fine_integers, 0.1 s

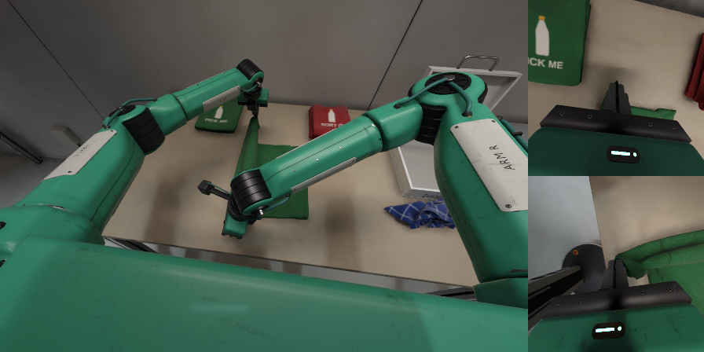R 328 136 928, 0 35 -94, 100 1 0, 2. L 820 144 927, 35 0 -94, 1 -100 0, 3. Base. Head 8 55. Camera 128 11 1475, 56 8 -82, 14 -99 0
32774,13596,92755,-20178,-20330,-3682,240,81995,14376,92673,30893,111,5652,326,0,0,0,1386,9601

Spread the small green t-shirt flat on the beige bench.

32753,12076,90495,-20277,-20433,-3534,98,82006,12890,90439,30965,106,5372,0,6,-12,0,1384,9595
